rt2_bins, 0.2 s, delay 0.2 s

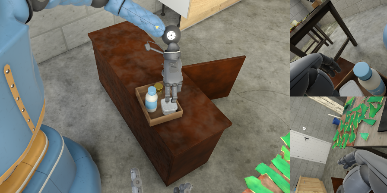R 551 -14 761, -12 99 9, 89 15 -43, 96, tips 17 -13 122, 29 106 124, 6 107 125, -18 107 121. L 480 430 522, 0 0 -100, -42 91 0, 71, tips 17 -3 124, 28 -90 125, 6 -90 125, -13 -40 67. Camera 563 -185 1257, -17 60 -78, 96 29 1

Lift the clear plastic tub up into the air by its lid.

0 128 128 128 128 128 128 0 128 128 128 128 128 128 128 128 128 128 128 128 128 128 123 128 128 128 67 128 128 128 128 128 128 128 128 128 128 128 128
